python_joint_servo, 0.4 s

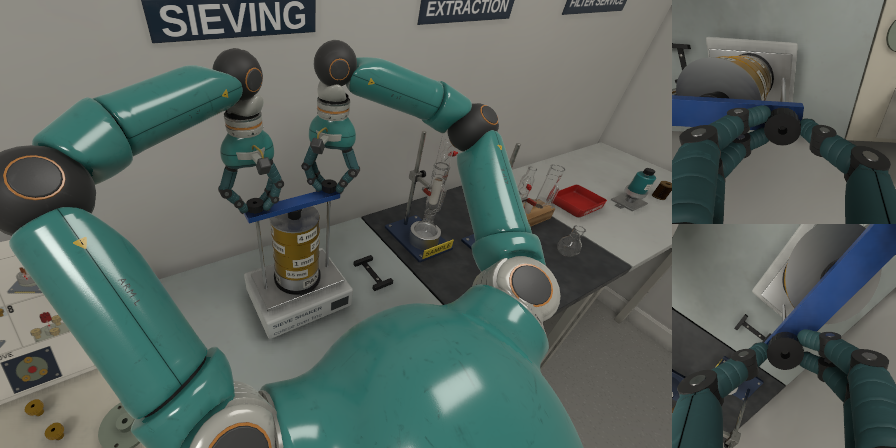R joints 142 57 -69 91 -60 110 -150, 454 -86 329, 0 2 -100, 72 69 1, 25, tips 0 -22 146, 12 20 147, -12 20 147. L joints 164 56 -101 90 -47 95 153, 456 76 329, 1 0 -100, -1 100 0, 24, tips 0 22 146, 12 -20 147, -12 -20 147. Torso joints 360. Base. Camera -99 218 729, 67 -39 -63, -48 -88 4
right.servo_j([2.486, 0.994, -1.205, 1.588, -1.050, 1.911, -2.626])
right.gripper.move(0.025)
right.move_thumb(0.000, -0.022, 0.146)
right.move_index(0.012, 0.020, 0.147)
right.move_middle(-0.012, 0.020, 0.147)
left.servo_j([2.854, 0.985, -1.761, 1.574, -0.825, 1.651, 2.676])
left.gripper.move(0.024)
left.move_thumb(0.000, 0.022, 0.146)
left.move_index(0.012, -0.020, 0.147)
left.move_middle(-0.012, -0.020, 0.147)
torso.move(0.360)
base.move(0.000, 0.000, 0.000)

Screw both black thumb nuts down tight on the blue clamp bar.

right.servo_j([2.580, 1.014, -1.357, 1.592, -0.992, 1.833, -1.750])
right.gripper.move(0.008)
right.move_thumb(0.000, -0.006, 0.140)
right.move_index(0.012, 0.009, 0.143)
right.move_middle(-0.012, 0.009, 0.143)
left.servo_j([2.698, 0.991, -1.530, 1.573, -0.931, 1.751, 1.842])
left.gripper.move(0.008)
left.move_thumb(0.000, 0.011, 0.142)
left.move_index(0.012, -0.011, 0.144)
left.move_middle(-0.012, -0.013, 0.144)
torso.move(0.361)
